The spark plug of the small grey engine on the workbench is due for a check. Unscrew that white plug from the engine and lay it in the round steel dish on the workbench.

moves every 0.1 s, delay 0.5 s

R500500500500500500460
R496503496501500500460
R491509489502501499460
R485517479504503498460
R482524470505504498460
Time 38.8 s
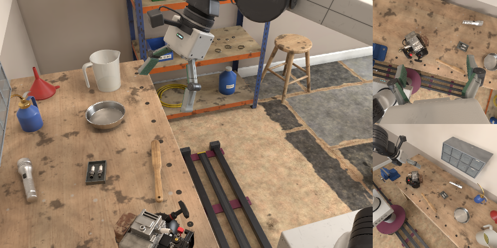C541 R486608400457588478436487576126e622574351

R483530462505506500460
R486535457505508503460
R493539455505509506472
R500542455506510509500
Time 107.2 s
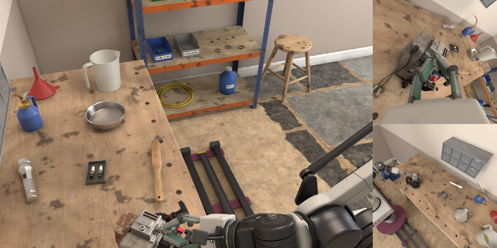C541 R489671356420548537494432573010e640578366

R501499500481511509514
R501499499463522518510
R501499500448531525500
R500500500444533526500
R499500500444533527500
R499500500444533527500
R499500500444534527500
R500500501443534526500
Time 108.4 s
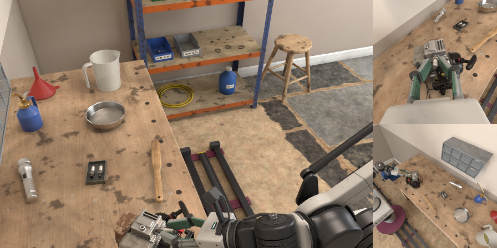C541 R489670356420547537552523582020e640578366

R500500500444534527500
R500500500443534526500
R500500500443533527500
R500500500443533527500
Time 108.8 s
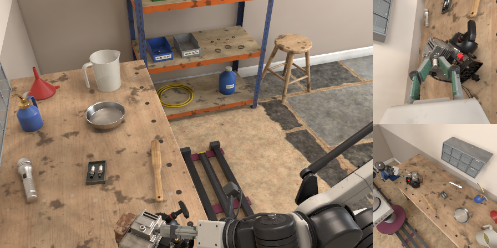C541 R489670356420547537557579523020e640578366

R500500500444533527500
R500500500443533526500
R500500500443533526500
R500500500443534526500
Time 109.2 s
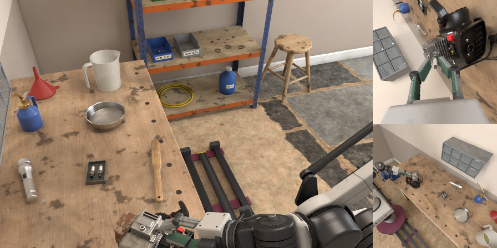C541 R489670356420547538525582449020e640578366

R500500500444534526500
R500500500444534527500
R500500500444533527500
R500500500443533527500
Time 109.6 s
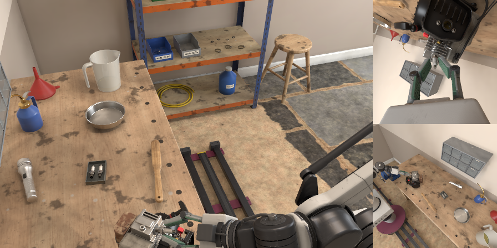C541 R489670356420547537476532408020e640578366

R500500500443533527500
R500500500443534527500
R500500500444534526500
R500500500447532525500
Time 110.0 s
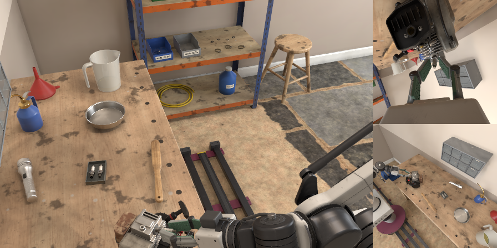C541 R489670356420547538443461428020e640578366

R500500500462522518500
R500500500480512510500
hold
hold
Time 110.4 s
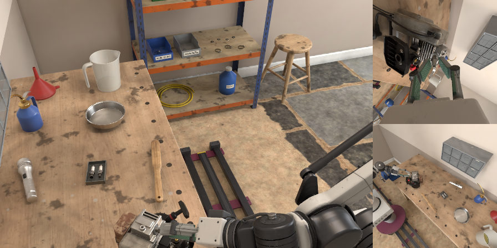C541 R489670356420547537447415495020e640578366

hold
R500500500500500500480
hold
hold
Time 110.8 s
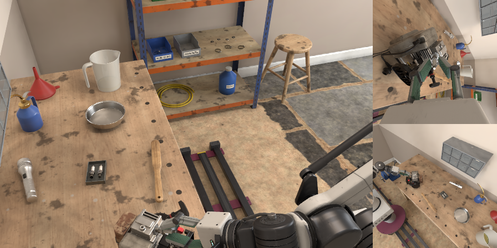C541 R489670356420547537469415542020e640578366

hold
hold
hold
R500499500503498499500
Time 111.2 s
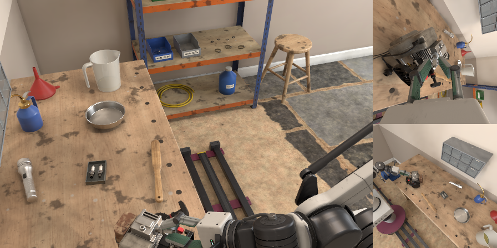C541 R489670356420547538469415542016e640578366

R500499500518489491500
R500499500536478483500
R500499500550470477500
R500499500555467474500
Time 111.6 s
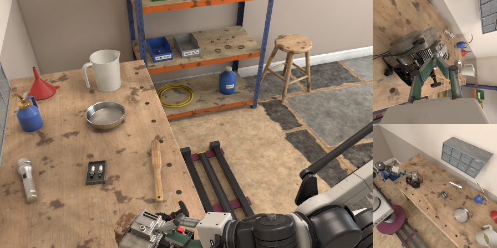C541 R489671356420547538469415543010e640578366

R500499500556467474500
R500499500557466474500
R500499500557466474500
R500499500557466473500
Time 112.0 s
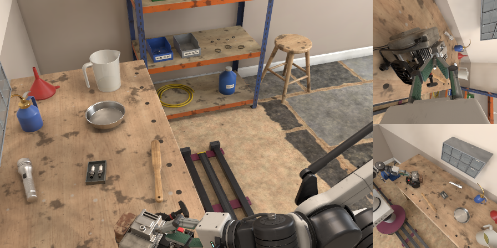C541 R489671356420548537455412515010e640578366

R500499500556467474500
R500499500556467474500
R500499500557466474500
R500499500557466473500
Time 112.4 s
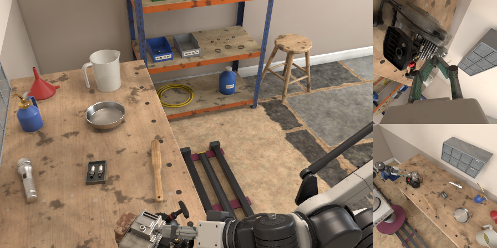C541 R489671356420547537440444443010e640578366

R500499500557466474500
R500499500556467474500
R500499500557467474500
R500499500557467474500
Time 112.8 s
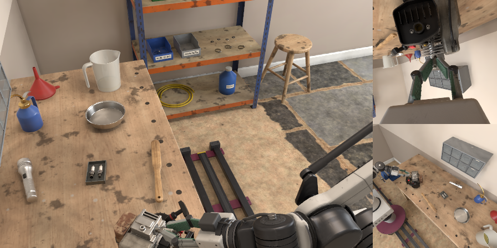C541 R489671356420548537464512407010e640578366

R500499500557466474500
R500499500556466473500
R500499500557466474500
R500499499557466474500
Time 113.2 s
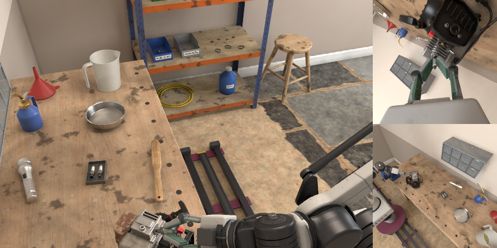C541 R489671356420548537512573433010e640578366

R501499499557466474500
R501499499556467474500
R501499499556467474500
R501499500556467474500
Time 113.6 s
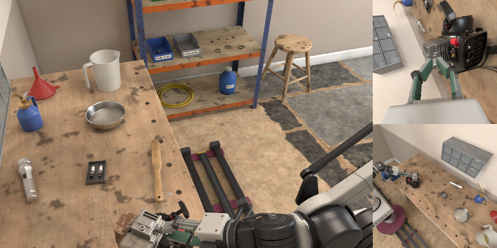C541 R490671356420548537552585502010e640578366

R500499500557466473500
R501499500557466473500
R500499500557466473500
R500500500553468475500
